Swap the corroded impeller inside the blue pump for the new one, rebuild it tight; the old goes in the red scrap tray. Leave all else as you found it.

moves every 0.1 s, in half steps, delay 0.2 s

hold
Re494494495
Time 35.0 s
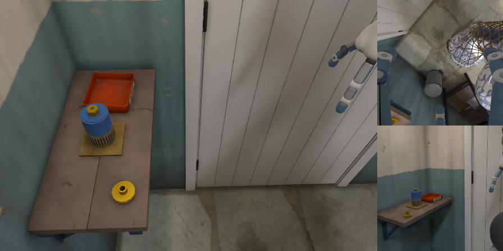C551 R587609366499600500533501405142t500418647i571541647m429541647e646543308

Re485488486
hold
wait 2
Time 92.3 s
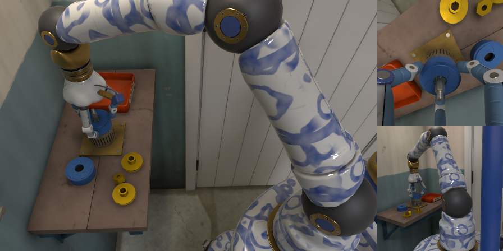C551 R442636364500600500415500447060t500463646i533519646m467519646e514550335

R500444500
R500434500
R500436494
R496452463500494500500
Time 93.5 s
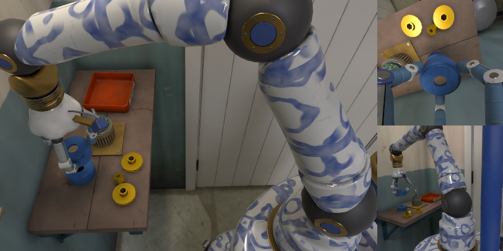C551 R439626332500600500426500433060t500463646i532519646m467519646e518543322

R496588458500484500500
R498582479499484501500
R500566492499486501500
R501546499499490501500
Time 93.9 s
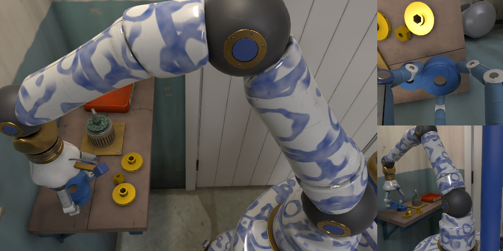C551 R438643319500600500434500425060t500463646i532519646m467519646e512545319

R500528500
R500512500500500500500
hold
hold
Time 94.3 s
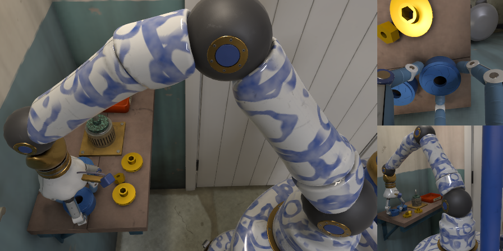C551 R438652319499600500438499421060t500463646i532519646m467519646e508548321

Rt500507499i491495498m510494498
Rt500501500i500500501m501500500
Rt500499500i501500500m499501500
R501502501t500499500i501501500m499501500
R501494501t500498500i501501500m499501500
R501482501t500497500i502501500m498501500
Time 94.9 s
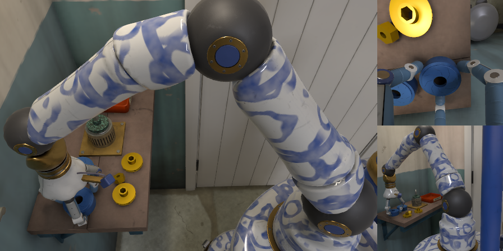C551 R438652319500600500438500421064t500461646i534519646m465520646e508548321

R500462506500502500500t500492500i507504500m493504500e514490505
R500444514500506500500m494503500
R504440542500512500500
R508446571500516500500t500498500
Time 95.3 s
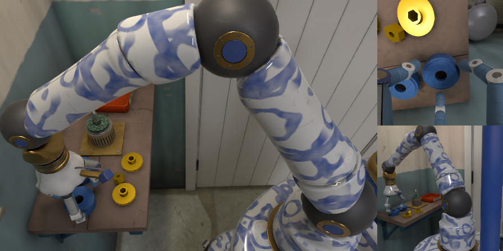C551 R438645320500600500436500423076t500454646i539523647m460523646e511546321

R510456592500516500500i501501500
R511464596500516500500
R510472597500518500500
R510478597501518499500
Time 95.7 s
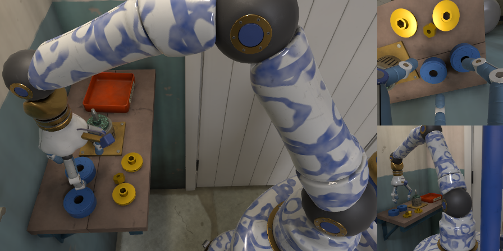C551 R440634338499600500428499431080t500452646i541524646m459524646e516545325

R510482592501516499500
R508486585500516500500
R506494563500518500500
R504500542500516500500
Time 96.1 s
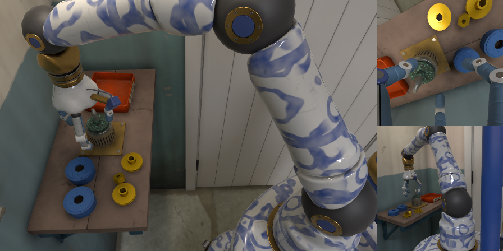C551 R442630358500600499419499441080t500452646i541524646m459524646e516547332

R502500518501510499500
hold
hold
R500508500t500503500i498499500m502499500
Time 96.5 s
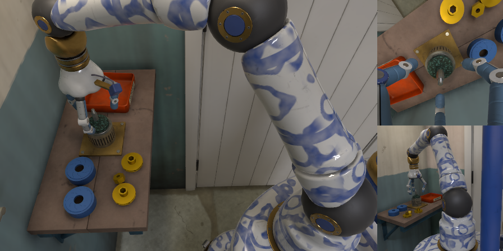C551 R442630364500600500415500447080t500452646i541524646m459524646e515548334

R500516500t500508500i493496500m507496500
R499520499t500512500i490494500m510494500
R500518497t500512500i490494500m510494500
R500514500t500512500i490494500m510494500
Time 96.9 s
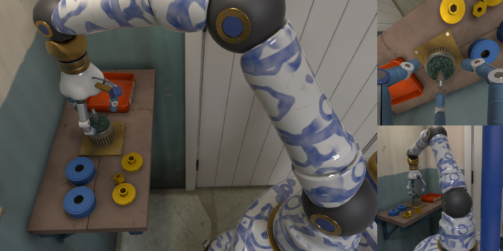C551 R442633364500600500415500447067t500459646i536521647m464521646e515549334

R501508501t500512500i490494500m510494500
Rt500512500i490494500m510494500
Rt500512500i490494500m510494500
Rt500512500i489494500m511494500
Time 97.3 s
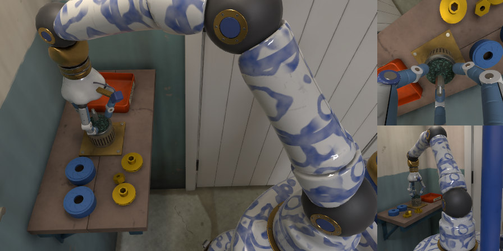C551 R442635364500600500415500447038t500475646i524514647m476514647e514549334

Rt500510500i489494500m511494500
Rt500505500i495497500m505498500
Rt500500499i495497500m505497500
Rt500506497i494496496m507496496
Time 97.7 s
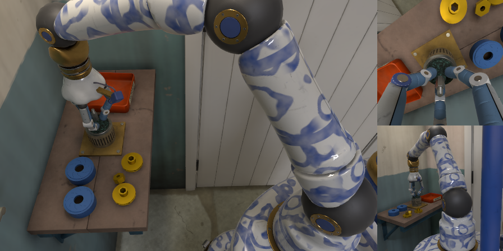C551 R442635364500600500415500447015t500486647i513508647m486508647e514549334

Rt500515492i483490489m518489488
Rt500523487i475486481m526485480
Rt500523486i473485480m528484479
R499490499t500517491i480489487m521488486
R499476499t500516492i482489488m519488487
R500454500t500517491i480488487m521487486
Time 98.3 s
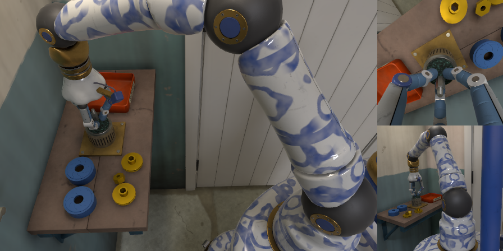C551 R442635364500600500415500447011t500487646i511507646m488507646e514549334

R500434500t500520489i477487484m523486483
R501424499t500522487i475486481m526485481
R500418506499502501500t500523486i474485480m527484479
R497448535500512500500
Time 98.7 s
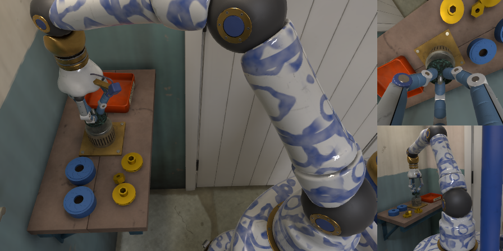C551 R442625364500600500415500447011t500487646i512507646m488507646e516547332

R495494567500522500500
R492532587500526500500
R493550592500526500500
R493562589500526500500
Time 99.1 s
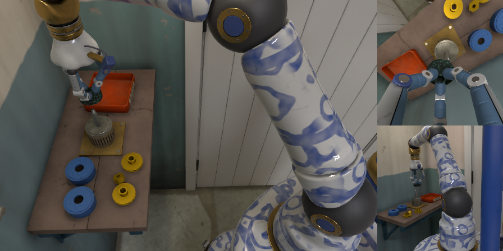C551 R441618374500600500410499457011t500488646i511507646m488507646e513552338

R494572588500528500500
R494578579503528500500
R493582571503528500500
R496576551501526501500
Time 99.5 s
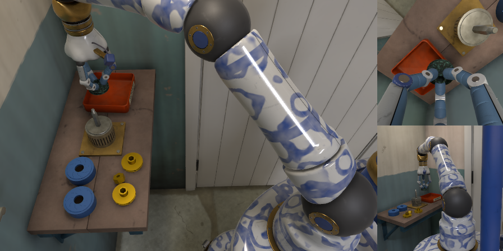C551 R440630391500600499404500473011t500488646i511507646m488507646e507563346

R498568534501526501500
R499546516501518501500
R499528504
R501514501
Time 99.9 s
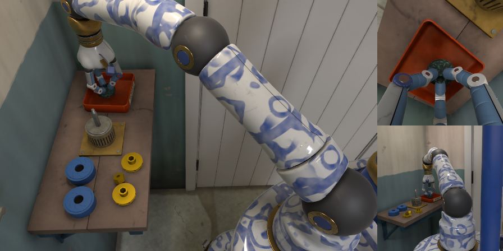C551 R439648403500600499400500495011t500488646i511507646m488507646e502577353

hold
R500504500t500521487m526482479
hold
Rt500517491i480488487m521486486
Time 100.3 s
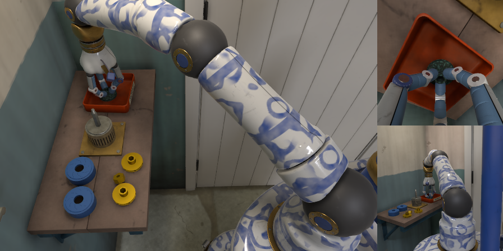C551 R439650403499600500400499497011t500488646i511507646m488507646e502577353

Rt500506497i493495496m508495496
Rt500499500i501500500m500501500
Rt500499500i501500500m499501500
Rt500499500i501501500m499501500
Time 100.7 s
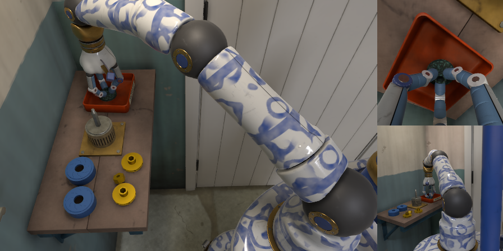C551 R439650403499600500400499497012t500487646i512507646m487508646e502577353

R501496499t500498500i501501500m498501500
R501482499t500494500i505503500m495503500
R501452496500492500500t500487500i510506500m489506500
R504426490500482500500t500488500i510506500
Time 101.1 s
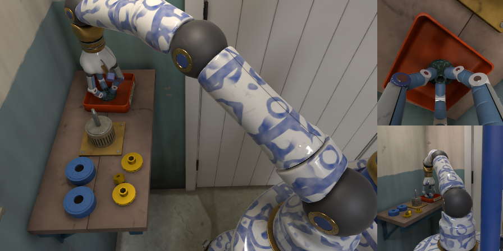C551 R439649403500600500400500497017t500484646i514509646m485509647e503577353

R508412471500472500500i507504500m494503500
R514410450499468499500e530434474
R519422427499468499500e543420461
R524438413500466500500e548414452
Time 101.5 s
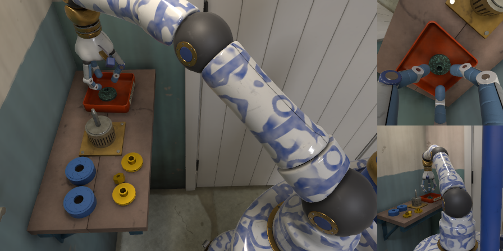C551 R439636400499600500401499484039t500472646i523514646m476514646e505571351

R527454402499466499500
R530468396499466499500
R530482393499466499500
R531492389499466499500
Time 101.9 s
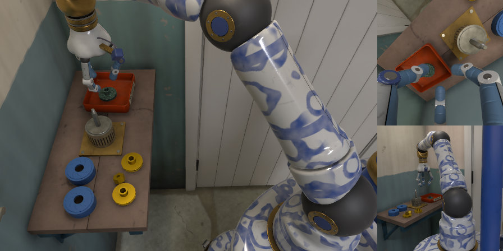C551 R445621382499600500408500460041t500471646i525515646m476514646e515553341

R530504390499468499500
R530514390499466499500
R530524393497466500500
R530536396497466500500
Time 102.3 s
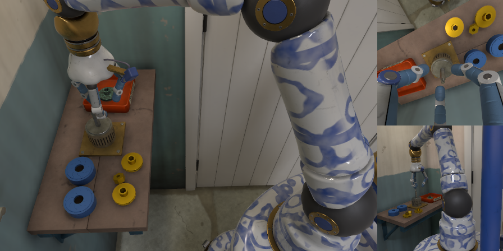C551 R452620356499600501423500436041t500471646i525515646m476514646e527539325

R527548404499466499500
R524560413499468499500
R519572430499468499500
R513576449499466499500
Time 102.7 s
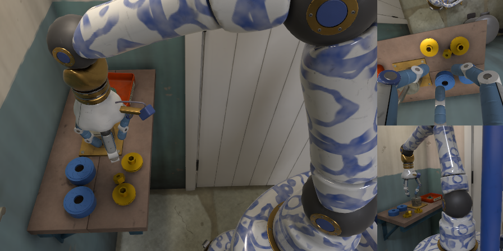C551 R458627336499600500440500420041t500471646i525515646m476514646e532535319

R506566470499466499500
R504544487499470501500
R503522497499480501500
hold
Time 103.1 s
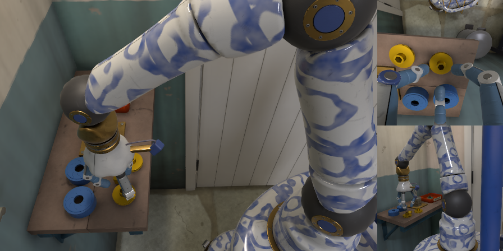C551 R461644324500600500464500407041t500471646i525515646m476514646e528536319

R499500501
hold
hold
hold
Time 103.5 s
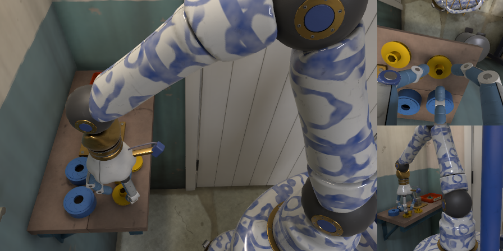C551 R461646324500600500470499405041t500471646i525515646m476514646e528537319

R501506501500502500500t500504500i496498500m504498500
R501514501
R501518501t500504500i496497500m504498500
R500518500t500504500i496497500m504498500
R500514500t500504500i496497500m504498500
R500508500t500504500i496498500m504497500
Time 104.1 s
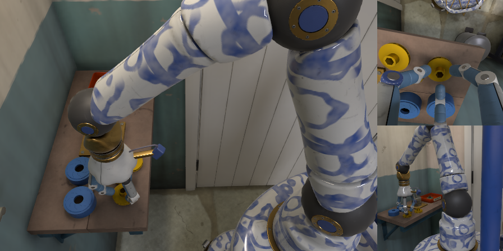C551 R461649324500600499469499405032t500476646i521512646m480512646e526538320

Rt500504500i496498500m504497500
Rt500504500i496498500m504497500
R500500500t500504500i496498500m504498500
Rt500504500i496498500m504498500
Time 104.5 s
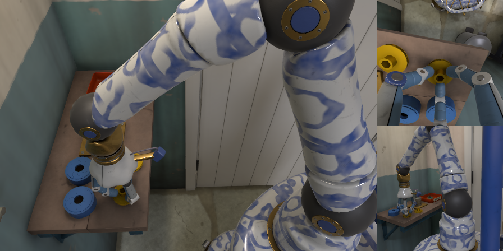C551 R461650325500600500469499405023t500480646i517510646m484509647e526538321

Rt500504500i496497500m504498500
Rt500500501i498499500m501500500
R503500494t500504498i494496496m507496496
R504498490t500510495i487493492m513492492
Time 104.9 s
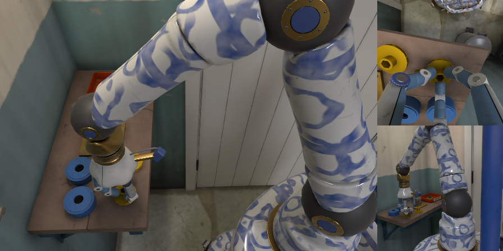C551 R461650325500600500469499405015t500485647i513508647m487507647e526538321

R504488490t500514492i483490489m518490489
R501474496500502500500i484491490
R499452504500512500500
R492430514500522500500t500512494
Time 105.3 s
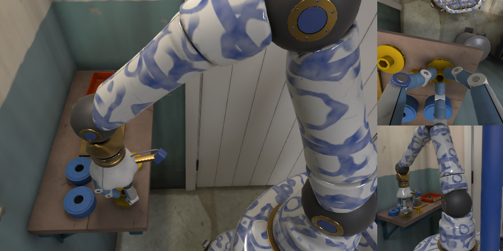C551 R462648323500600500468500405012t500486646i512507646m488507646e528537319

R483420536500528500500
R473418557500530500500
R464426576500532500500e492508526
R460438583501532499500
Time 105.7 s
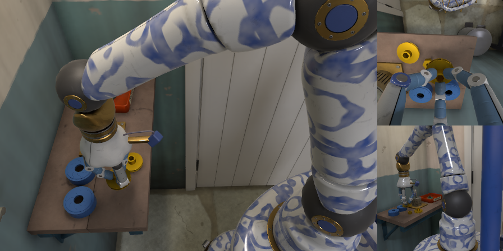C551 R459633328499600500453499412012t500486646i512507646m489507646e532535317

R457452592501530499500
R456460593500530500500
R456472593500532500500
R458484585501532501500
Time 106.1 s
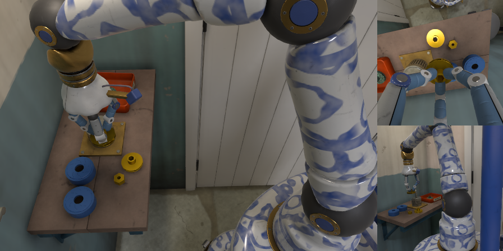C551 R449619349500600499432500427012t500486646i512507646m489507646e525540326

R469500562501532501500
R483510539501530501500
R492508517501518501500
hold
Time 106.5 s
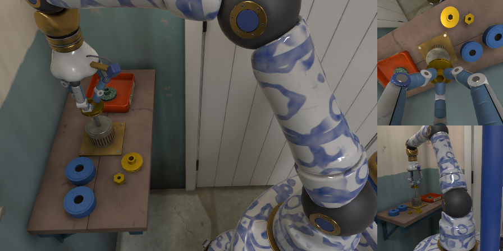C551 R442619363500600499416499445012t500486646i512507646m489507646e517547333

hold
hold
hold
R499508499
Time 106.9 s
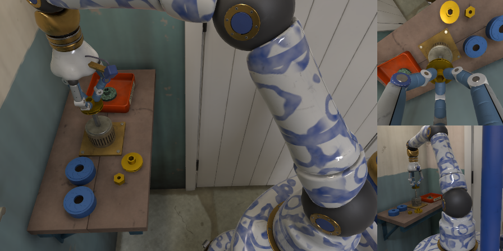C551 R442619364500600500415499448012t500486646i512507646m489507646e517547333

R500518497
R501524499
R500522500m516489490
R500518500
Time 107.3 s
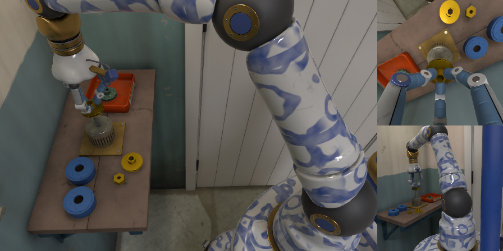C551 R442622364499600500415499447012t500486646i512507646m489507646e517547333

R500512500
R500506500
R500502500
hold
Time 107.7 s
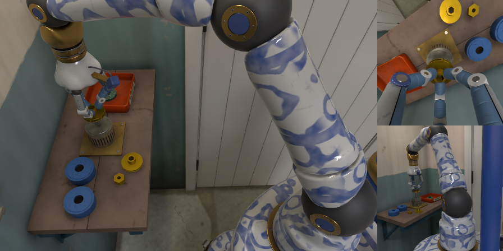C551 R442625364499600500415499447012t500486646i512507646m488506646e516548333

hold
R500512500
R500526500
R500538500
R500540500
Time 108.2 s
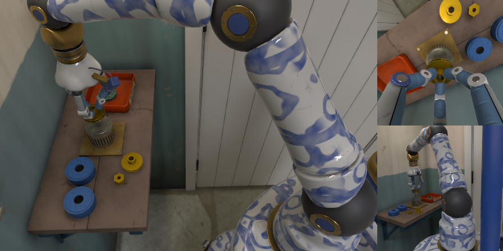C551 R442627364499600500415499447012t500486646i512507646m488506646e516548334

R501532499
R500518500
R500508500
hold
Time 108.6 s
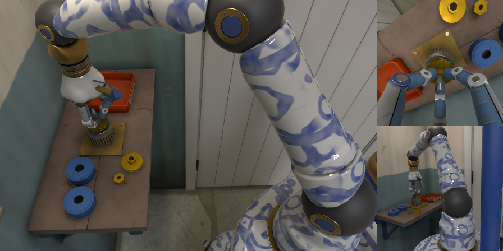C551 R442635364500600500415499447012t500486646i512507646m488506646e514549334

hold
R500502500500498500500t500506497i492495496m509495495
Rt500501500i499500500m501500500
Rt500499500i501500500m499500500
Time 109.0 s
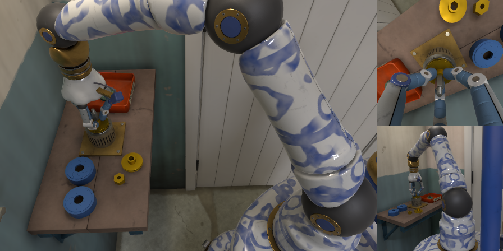C551 R442635364499600500415499447012t500486646i512507646m488506646e514549334

R500500500t500499500i501501500m499501500
R500494500t500498500i502501500m498501500
R500486497t500497500i502501500m498501500
R500474486500498500500t500491500i508504500m492505500
R498470468500492500500t500486500i512507500m488507500
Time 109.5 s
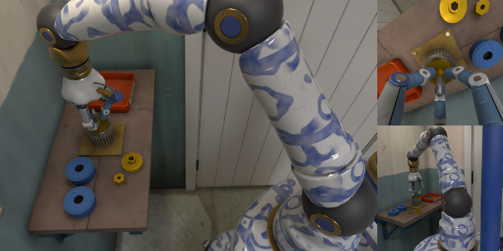C551 R442635364499600500415499447017t500483646i514508646m486508647e515549334

R494484437500488500500t500483500i516509500m484509500
R491504414500486500500t500482500i517510500m484510500
R490516405501484499500t500482500i517510500m483510500
R490524405500484500500t500486500i514508500m486508500
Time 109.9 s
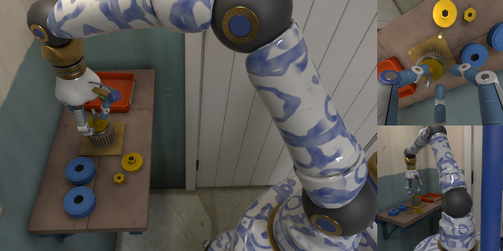C551 R441631354499600500419499441048t500466647i527516646m473515647e516546329

R490528405499484499500m491505500
R490532408499484499500e488502483
R492536415500482500500
R494536428499482501500
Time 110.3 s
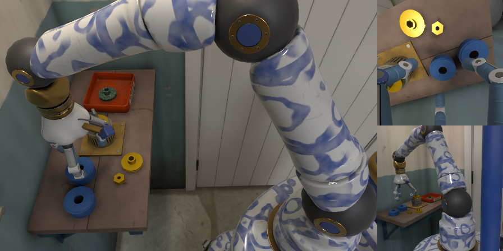C551 R439636333500600500427500432083t500450647i543525646m458524647e514545323

R496532449499484501500
R496524475500486500500
R498514490500490500500
hold
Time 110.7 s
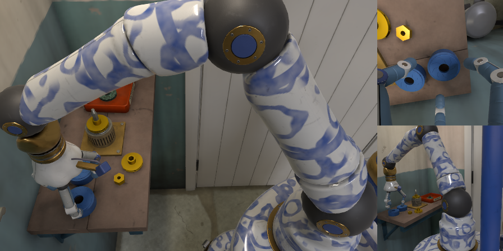C551 R438643320500600500435500424084t500450647i543525646m457525647e512546321

hold
hold
R503508500t500503500i497499500m502499500
R503520500t500505500i496497500m504498500
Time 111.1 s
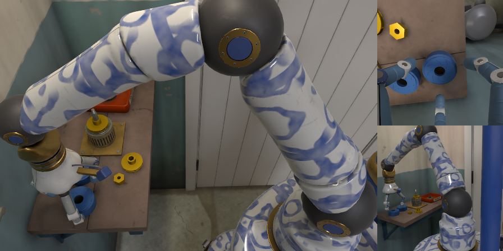C551 R437645319500600500438500421084t500450647i543525646m457525647e511546321

R501524501t500505500i496497500
R501524501t500505500i496497500m504498500
R501518501t500505500i496498500m504497500
R500512500t500505500i496498500m504497500
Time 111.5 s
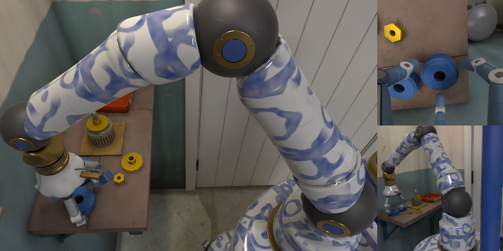C551 R438650319500600500438500421075t500455647i539522646m460523647e509548321

Rt500505500i496498500m504497500
Rt500505500i496498500m505498500
Rt500505500i496498500m505498500
R500498500t500501500i496498500m501500500
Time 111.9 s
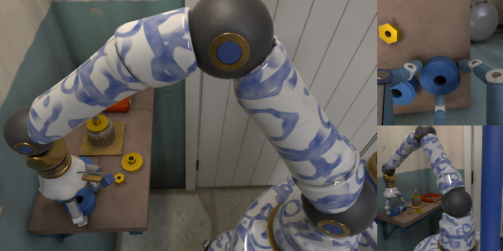C551 R438651319500600500438500421064t500461647i535520647m465520647e509548321

R500488500t500504499i495497499m505496499
R501474501500502500500t500510497i488493496m513492496
R500450508500508500500t500516495i481489494m520488493
R501428520500514500500t500516495i480489493m521488492
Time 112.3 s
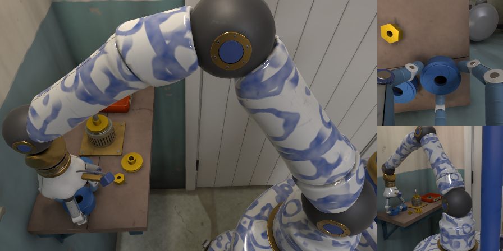C551 R438649319500600500438500422061t500463647i533519646m466520647e510547321

R504420542499516499500i481489494m520488493
R506418566499516499500
R507426583500514500500
R508434590500514500500
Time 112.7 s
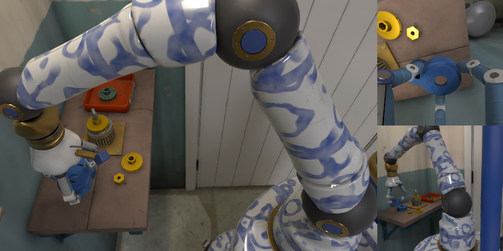C551 R439634325500600500431500428060t500463646i533519646m467520646e514544321

R510444597500516500500
R510454600501516499500
R510468600501514499500
R508484593500514500500
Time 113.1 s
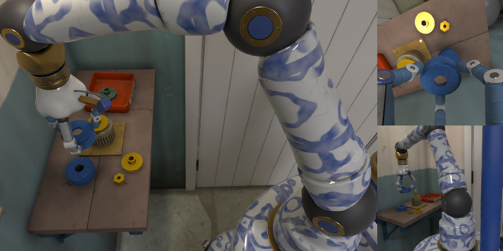C551 R440620346499600500423499436060t500463646i533519646m467519646e518543325

R505502568500516500500
R504516537500514500500
R500516514503508500500
hold
